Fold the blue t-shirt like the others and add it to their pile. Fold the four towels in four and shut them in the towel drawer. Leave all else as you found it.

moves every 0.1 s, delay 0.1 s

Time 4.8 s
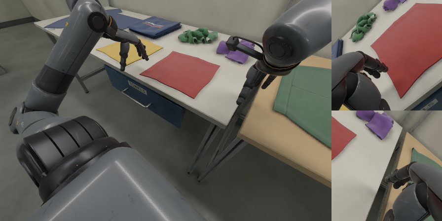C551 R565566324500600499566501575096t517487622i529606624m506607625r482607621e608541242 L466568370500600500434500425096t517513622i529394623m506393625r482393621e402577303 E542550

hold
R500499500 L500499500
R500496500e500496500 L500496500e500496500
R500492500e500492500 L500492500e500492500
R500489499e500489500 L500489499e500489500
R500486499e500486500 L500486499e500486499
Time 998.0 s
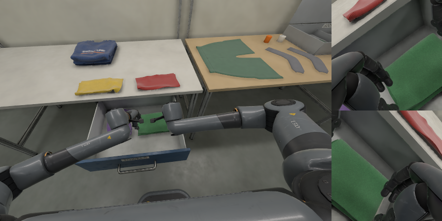C553 R503650348510599494482508598031t517523624i526571625m506571625r485570621e588575303 L461649342513599494505494400032t517478623i526429625m506429624r485429621e390592257 E495552

R499485500 L496485500
R499488500 L497488500
R499492500 L498491500
R500496500
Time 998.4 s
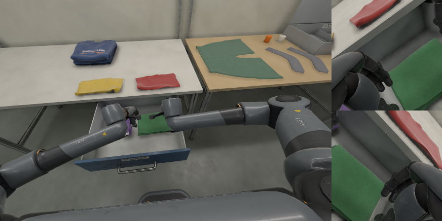C553 R503644348510599494481508598031t517523624i526571625m506571625r485570621e588573304 L459643342513599494504494400032t517478623i526429625m506429624r485429621e388589257 E495552

L500499500
hold
hold
R499493500501499501500t500495500i501505500m500505500r499506500 L499493500500501500500t500506500i501494500m500494500r499494500
R498485501501497502500t500489500i501511500m500511500r499512500 L497486501501503501500t500511500i501489500m500489500r499488500e494489502
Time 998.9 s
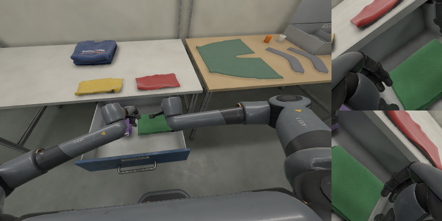C553 R503644348510599494481508598032t517523624i526571625m506571625r485571621e589572304 L459643342513599494504494400032t517478623i526429625m506429624r485429621e387589257 E495552

R497477502501495502500t500485500i501514500m500515500r499514500 L494478502502505502500t500514500i501486500m500486500r499486500
R497472503502494503500r499510500 L491473502502506502500r499490500
R497469503502493504500 L489470503502506502500
R497469504502492504500i500502500e510481499 L488470503502507503500
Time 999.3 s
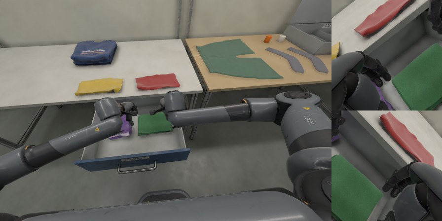C553 R501633350506600497474504596060t517508624i527585625m506586625r484585621e593567304 L456633343510599496497496400060t517491624i527415625m506415624r484415621e383581257 E495552

R496472505502491504500 L486473504503509503500
R496478506502491504500 L484479505502510502500
R496483507501489502500 L482484505501511502500
R496486508500486501500 L480486507501514502500
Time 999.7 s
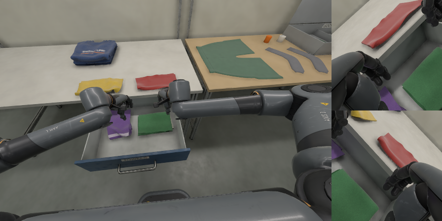C553 R499622352500600500460500592063t517507624i527586625m506587625r484586621e596561303 L450622345505600499483500401062t517492623i527414625m506414624r484414621e378571255 E495552

R496488509500484500500 L478487508500515501500
R496488509500484500500 L476488508500515500500
R497489510500485500500 L474489509501515501500
R497491510500485500500 L474490509501515501500
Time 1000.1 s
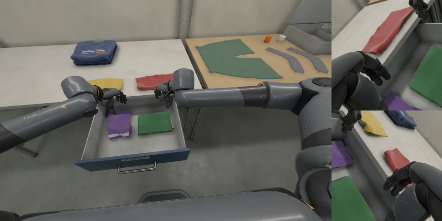C553 R497617356500600500440500580063t517507624i527586625m506587625r484586621e596555304 L440617348503600499461500408062t517492623i527414625m506414624r484414621e375561253 E495552

R496492511500485500500 L473491509500515501500
R496493511500485500500 L473492510500515501500
R496495511500485500500 L474495510500515501500
R497497511500485500500 L476496509501515501500
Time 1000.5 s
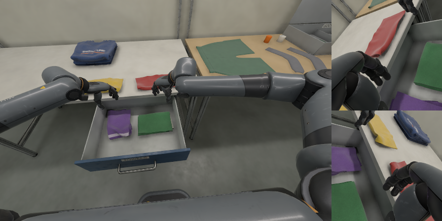C553 R496614361500600500423500564063t517507624i527586625m506587625r484586621e594551306 L428614352501600499441500420062t517492623i527414625m506414624r484414621e375556253 E495552

R497498510500485500500 L478498509501515501500
R497498510501484500500 L479499509500515501500
R497499510501484500500 L479499509500515500500
R497500511500485500500 L480500508500515500500
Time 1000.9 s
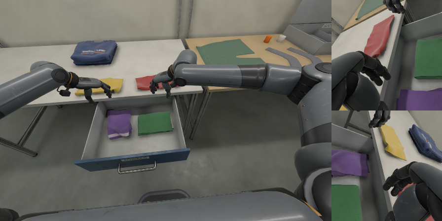C553 R494613365500600500410499544063t517507624i527586625m506587625r484586621e590550308 L418613356501600500424500435062t517492623i527414625m506414624r484414621e376558257 E495552

R497501510500485500500e487500507 L480501508500515500500
R497501510500485500500 L480501509500515500500
R498501510500485500500 L481500509500514500500
R498502510500484500500 L481501508500514500500
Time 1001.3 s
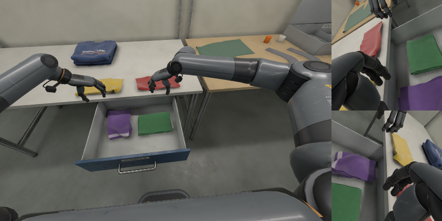C553 R493614370499600500402499522063t517507624i527586625m506587625r484586621e584552311 L409614360501600500411501454062t517492623i527414625m506414624r484414621e380562265 E495552

R497502510501484500500 L482502509500515500500
R497503510501485500500 L482502509500515500500
R498504510500486500500 L484503508500513501500
R498504508500487500500 L487503506500511501500
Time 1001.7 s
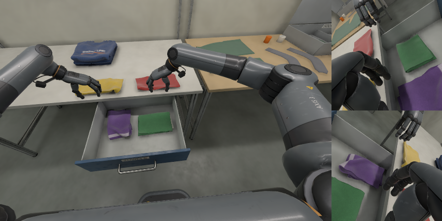C553 R492615374499600500400499499063t517507624i527586625m506587625r484586621e575556314 L402615364502600500403502475062t517492623i527414625m506414624r484414621e386564275 E495552

R498503506500490500500 L490502505500509500500
R499501504500494500500 L493501504500507500500
R500501502500497500500
L499500500
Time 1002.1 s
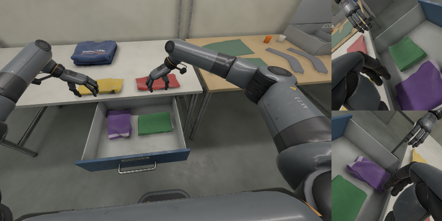C553 R491616377498600500401498485063t517507624i527586625m506587625r484586621e569558315 L398616366503600500401503488062t517492623i527414625m506414624r484414621e391563281 E495552

hold
hold
L501500500 B501500501
R501500500 B508500501
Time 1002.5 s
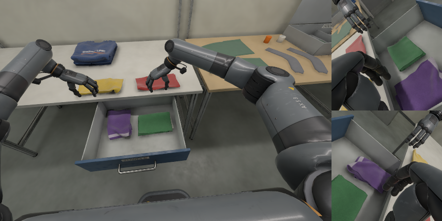C553 R491616377498600500401498485063t517507624i527586625m506587625r484586621e569558316 L398616366502600500401502487062t517492623i527414625m506414624r484414621e391563281 E495552

B521500500
L500501503 B535500500
B544500500
B549500500
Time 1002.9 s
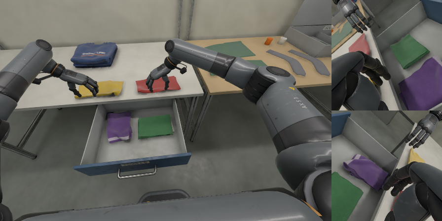C552 R491615377498600500401498485063t517507624i527586625m506587625r484586621e569558319 L398616366502600500401502487062t517492623i527414625m506414624r484414621e391563285 E495552

B550500500
B545500500
B535500500
R500498498 B522500500
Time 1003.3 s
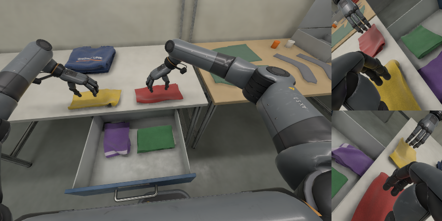C553 R491616377498600499401498485063t517507624i527586625m506587625r484586621e569558316 L398616366502600500401502487062t517492623i527414625m506414624r484414621e391563282 E495552

hold
R500497496501500500500
hold
hold
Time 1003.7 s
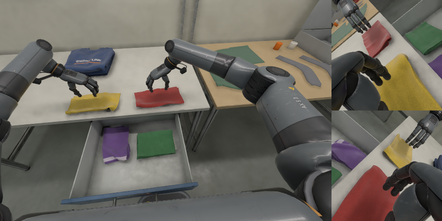C553 R491616377498600500401498485063t517507624i527586625m506587625r484586621e569558316 L398616366502600500401502487062t517492623i527414625m506414624r484414621e391563281 E495552

R501501502
hold
hold
hold
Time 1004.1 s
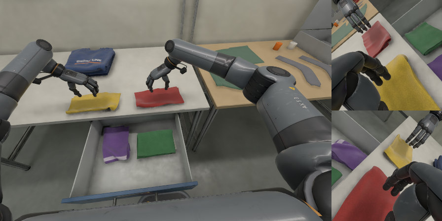C553 R491616377498600500401498485063t517507624i527586625m506587625r484586621e570558315 L398616366502600500401502487062t517492623i527414625m506414624r484414621e391563281 E495552

R500502499 L500502499
R500506500 L501506500
R500510501500499500500 L501510501500501500500
R500513501 L501511501
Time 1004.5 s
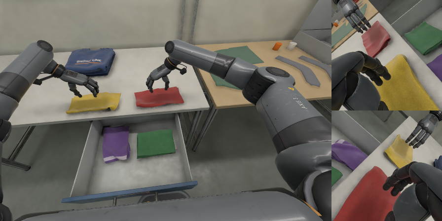C553 R491617377498600500401498485063t517507624i527586625m506587625r484586621e569559315 L398618366502600500401502488062t517492623i527414625m506414624r484414621e391564282 E495552

R500514500500499500500 L501512500500501501500
R500515500500499500500 L501514500500501501500
R500516500500499500500 L501515501500501500500
R500517500500499500500 L501515501500502500500
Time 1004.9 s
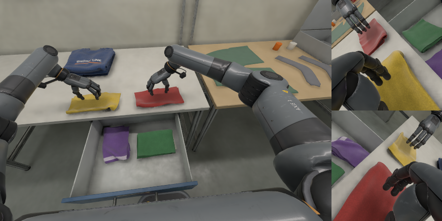C553 R491624377498600500401498483063t517507624i527586625m506587625r484586621e567562315 L398624366502600500401502489062t517492623i527414625m506414624r484414621e394566283 E495552

R500515501500499500500 L502514501
R501512501500499500500 L501512500501501501500
R500509500 L501509500
R500507500 L500506500
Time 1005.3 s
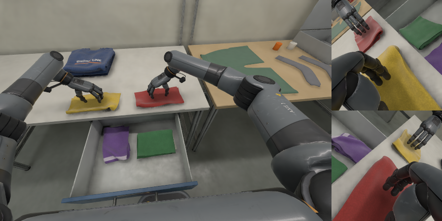C553 R491630377498600499402498482063t517507624i527586625m506587625r484586621e565565315 L399630366501600500400501491062t517492623i527414625m506414624r484414621e395568284 E495552

R500504500 L500503500
L500501500
hold
hold
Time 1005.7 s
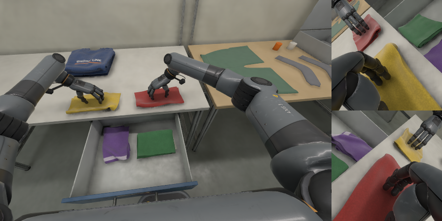C553 R491632377498600500402498482063t517507624i527586625m506587625r484586621e564566315 L399631367501600501400501491062t517492623i527414625m506414624r484414621e396569284 E495552

L500500500
R500502500t500501500 L500502500
R500504500 L500503500
R500505499 L500503500
R500506499 L500503500
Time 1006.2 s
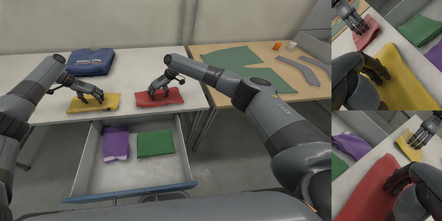C553 R491633377498600500402498481063t517507624i527586625m506586625r484586621e564566315 L399632367501600501400501491062t517492623i527414625m506414624r484414621e396569285 E495552

Rt500501500 L500504500
R500505500 L500505500
L500505500
R500506500
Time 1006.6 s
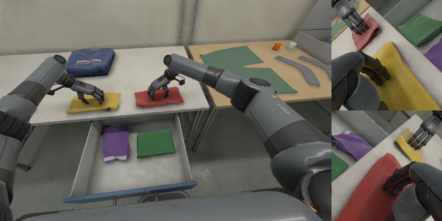C553 R491633378498600500402498482063t517507624i527586625m506586624r484586621e563566315 L399633367501600501400501491062t516493623i527414625m506414624r484414621e396569285 E495552

L500505500
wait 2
Ri500501500 L500505501i500499500
Lm500499501
L500505500
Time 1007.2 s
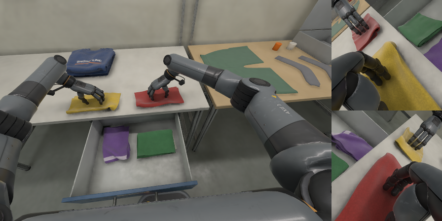C553 R491633378498600500402498482063t517507624i527586625m506586624r484586621e563566315 L399633367501600501400501491062t516493623i527414625m506414624r484414621e397569286 E495552

Rt500502500m500500501 Lt501500501
hold
Lt501500500
L499506500499501499500
Lt501501500m500499500r500501500
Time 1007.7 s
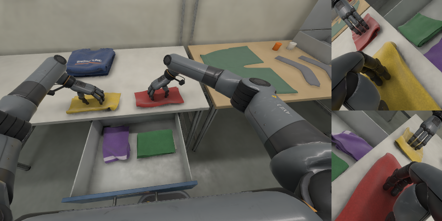C553 R491633378498600500402498482063t517507623i527586625m506586625r484586621e563566315 L399633367501600501400502491062t517493624i527414625m506414625r484414621e397569286 E495552

Lt500496500i500504500m500503500r501507500
Rt501502500m500500499 Lt500493500i500505500
R500507500 Lt500494500
Lt501496500m500502500r500503500
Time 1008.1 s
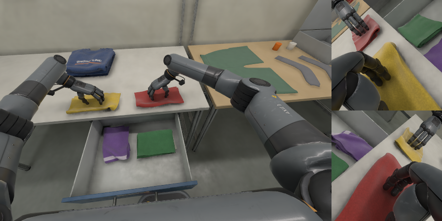C553 R491633378498600500402498482063t517507623i527586625m506586624r484586621e563567315 L399633367502600501400502492058t516491624i527417625m506416625r484420621e397569287 E495552

R500506500 Lm500503500r500503500
hold
Rm500500501 Lt501499500r500502500
Lr500502500
Ri500500501m500499501
Rt501503501
Rt501505500i500497500m500497500r500497500 Lt501495500i500503500m500502500
Rt500506500m500495500r500495500 Lt501482498i499511499m500506499
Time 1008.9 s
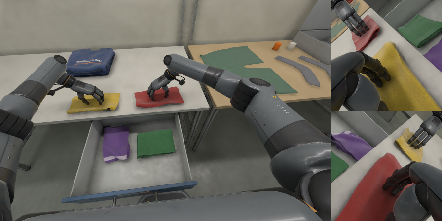C553 R491633378498600500402498482062t517507624i527586625m506586625r484585621e563567315 L399633367502600501400502492056t516490623i527418625m506418624r485424621e397569287 E495552

R500507500t500505500m500495500 Lt503467494i499519497m500510498
Rt500505500i500496500m500495500r500495500 Lt504457487i498525494m500514497r500503500
Ri500495500m500495500r500495500 Lt504466487i498522494m500515497r501507500
Rm500495500r500495500 Lt502478491i499517495m500514498r501509500
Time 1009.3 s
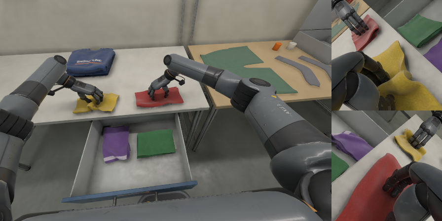C553 R491633378498600500402498481056t516509623i527582625m506581625r485579621e563567315 L399633367503600501400503492009t519458617i525435622m506431622r485428621e397569287 E495552

Rt501505500i500495500m500495500r500495500 L499505501i499518495m500512498r501509500
Rt501506500i500495500m500495500r500495500 Lt502480491i498519494m500512498r501507500
R500506501i500495500m500495500r500495500 Lt503479490i498521493m500513497r501506500
Rt501506500i500495500m500495500r500495500 Lt503478489r500505500
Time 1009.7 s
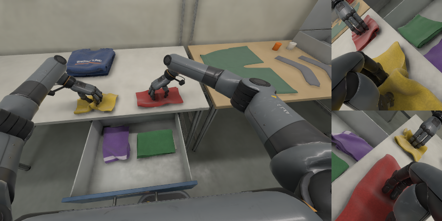C553 R491633378498600500402498481049t516511623i526577625m506576625r485573621e563567315 L399633367503600501400503492006t519458619i525436623m506435624r486437621e397569287 E495552

R500507501t500506500i500495500m500495500r500494500 L498507501t503477488i498522492m500513496r500504500
Ri499495500m500495500r500494500 L498507501t503475488i498523492m500513496r500504500
Rt500506500i499494500m500495500r501494500 L498506501t503475487i498523491m500513495
Ri499494500m500495500r501494500 Lt503474487i498523491m500514495r500503500
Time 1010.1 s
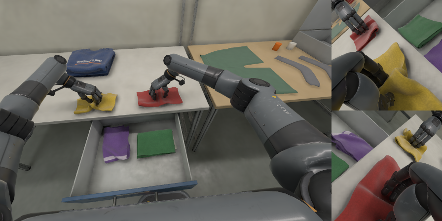C552 R491633378498600500402498481041t516514623i526572625m506571625r486566621e563567315 L399633367503600501400503492005t519459619i525437624m506437624r486441621e397569287 E495552

Rt501506500i499494500m500495500r501494500 Lt503473486i498524490m500514495r500503499
Rt501506500i499494500m500495500r501494500 Lm500514495
Rt501506500i499494500m500495500r501494500 Li498525490m500515494r500503499
Rt501506500i499493499m500495500r501494500 L498506501t503472485
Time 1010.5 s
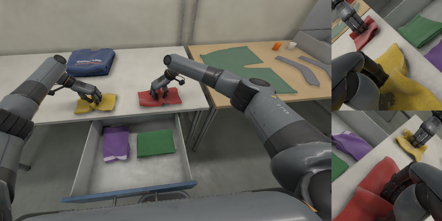C552 R491633378498600500402498481031t516518624i525566625m506565624r486558621e563567315 L399633367503600501400503492005t519459620i525437625m506438625r487443621e397569287 E495552

Rt500506500i499493499m500495500r501494499
Rt500507500i499493500m500495500r501494499 Li498525489r500502500
Rt500507500m500495500r501494500
Rt500508500i499494500m500495500
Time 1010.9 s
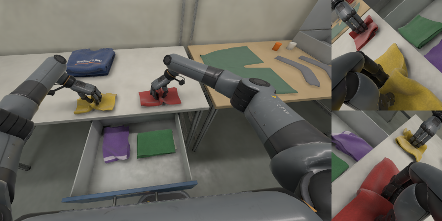C553 R491633378498600500402498481021t516521624i525560625m506560624r487552621e563567315 L399633367503600501400503492005t519459620i525438625m506438625r487444621e397569287 E495552

Rt501504499i499492499m500495500r500496500
Ri499492499m500495500
Ri499492499m500495500
Rt500503500i499493499m500495500
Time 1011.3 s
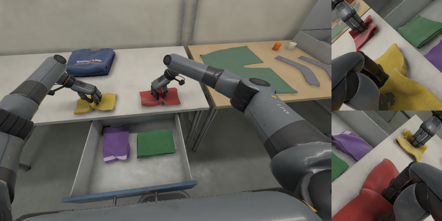C553 R491633378498600500402498481015t516522623i524554626m506554625r487548621e563567315 L399633367503600501400503492005t519459620i525438625m506438625r487444621e397569287 E495552

R501507501i500498499m500495500
Rm500494500
Rt501513498i499493498m500498499 L498506501
Rt503529492i499483494m500494496
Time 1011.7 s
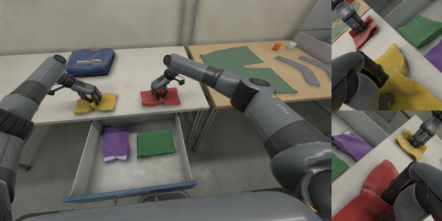C553 R490633378498600500402498481012t516523624i524552625m506550625r487548621e563567315 L399633367503600501400503492005t519459620i525438625m506438625r487444621e397569287 E495552

Rt505543483i498475488m500490493
Rt506545480i498474486m500488493
hold
Rt507543479i498475486m500487493
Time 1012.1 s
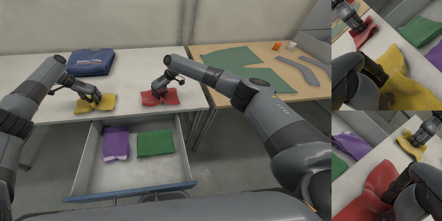C553 R491633378498600500402498482005t515528623i524549625m506550624r487548621e563567315 L399633367503600501400503492004t519459620i525438625m506438625r487444621e397569287 E495552

Rt507543479m500486493
hold
Rt507544479
Rm500486492 Lm500515494
hold
Li498526489r500502500
Lt503471484
R501508501
Lt503470484
R501507501
Lr500502499
Li498526489
hold
L498506501
Lm500515493
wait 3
R501504501 L499503501
R501501501 L499500501
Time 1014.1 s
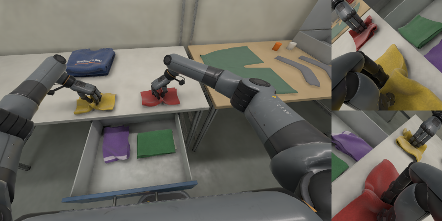C553 R491633378498600500402498482004t515529623i524549625m506550625r487549621e563567315 L399632367503600501400503492004t519459620i525438625m506439625r487446621e397569287 E495552

R501497501 L499497500t504469483i498527488
R501492500m500485492 L499492500
R500488500 L500487500r500502500
R500485500 L501484500m500515493
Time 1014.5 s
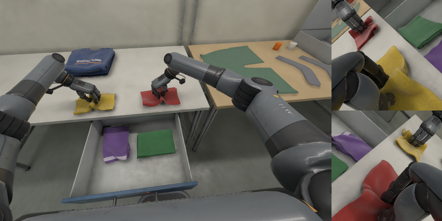C553 R491630377498600500402498482004t515529623i524549625m506550625r487549622e565565315 L399630367502600500400502492004t519460621i525438625m506440625r487446621e396568284 E495552

R500485500 L500485500
R500485500 L500485500
R500485500500499500500 L500485500t503468483
R500485500 L500485500
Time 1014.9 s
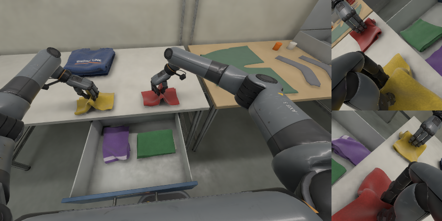C553 R491624377498600500402498481004t515529623i524549624m506550625r487549622e566562315 L399623367502600500400502492004t519460621i525438625m506440625r487447621e394566283 E495552

R500485499 L500485499
R500485499 L501485499500500499500
R500485499 L501485499i498528488m500515493
R500485499e503489501 L500485499
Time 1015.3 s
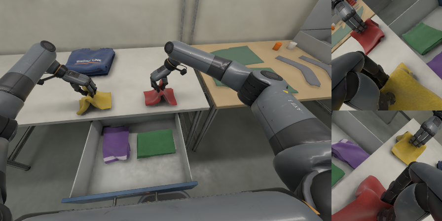C553 R491617377498600500402498481004t515529623i524549624m506550625r487549622e568560315 L399616367503600501400503492004t519459621i525438625m506440625r487447621e392564283 E495552

R500485499 L500485499
R501485499 L501485498t504467482m500516493r500502500
R500485498 L501485498i498528487
R500485498 L500486498
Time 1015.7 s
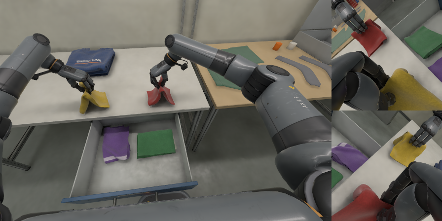C553 R491610377498600500402498481004t515529623i524549624m506550625r487549622e569556316 L399610366503600501400503492004t519459621i525438626m506441626r487448622e391562282 E495552

R500485498 L500485498i498529487
R501485498 L501485498m500516492
R501485498 L501485498
R500485498 L500485498r500502499e497492497
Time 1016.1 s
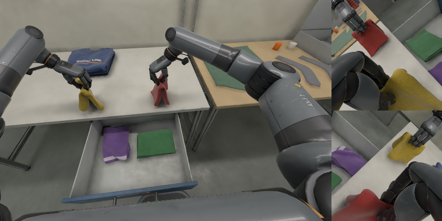C553 R491604376498600500402498481004t515529623i524549624m506550625r487549622e570553315 L399603365503600501400503492004t519460621i525438626m506441626r487448622e390560281 E495552

R500486498 L500486498e497491498
R501488498 L501488498t504466481
R501491498 L501491498
R500493498 L500493499
